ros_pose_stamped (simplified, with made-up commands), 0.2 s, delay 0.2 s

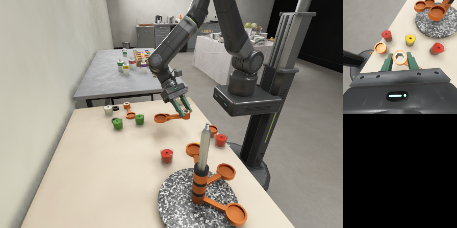R 451 232 133, -41 58 -71, 82 57 -1, 38. Camera 628 842 502, -16 -84 -51, -98 18 0
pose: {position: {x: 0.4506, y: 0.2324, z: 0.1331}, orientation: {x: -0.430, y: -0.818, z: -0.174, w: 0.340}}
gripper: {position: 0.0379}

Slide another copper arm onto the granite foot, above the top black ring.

pose: {position: {x: 0.4618, y: 0.3131, z: 0.1893}, orientation: {x: -0.498, y: -0.779, z: -0.204, w: 0.323}}
gripper: {position: 0.0254}
